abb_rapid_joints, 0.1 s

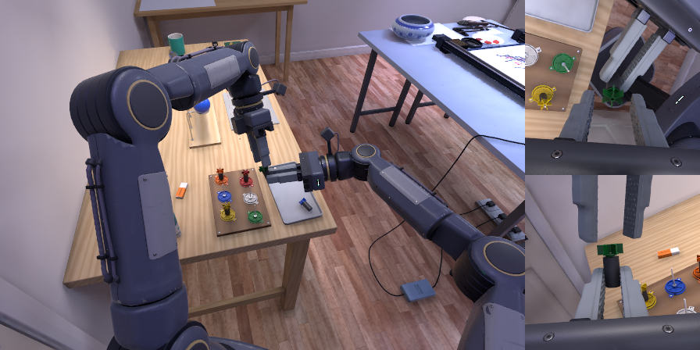R joints 1 88 64 54 -6 65 -74, 493 229 203, -45 87 -20, 88 39 -25, 15. L joints 10 33 4 67 -2 93 -40, 497 259 245, -25 -36 -90, -53 -73 44, 36. Torso joints 509. Camera 46 36 723, 62 30 -73, 44 -90 0
T_ROB_R: MoveAbsJ [1.1,88.0,64.0,53.8,-5.9,64.9,-74.2], vmax, fine, tool0;
T_ROB_R: g_MoveTo 14.8;
T_ROB_L: MoveAbsJ [9.6,33.4,3.7,67.5,-1.9,93.4,-39.6], vmax, fine, tool0;
T_ROB_L: g_MoveTo 36.0;
Set_torso [509.1];

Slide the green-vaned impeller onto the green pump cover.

T_ROB_R: g_MoveTo 0.0;
T_ROB_L: MoveAbsJ [9.7,33.3,3.7,70.3,-1.9,90.7,-39.6], vmax, fine, tool0;
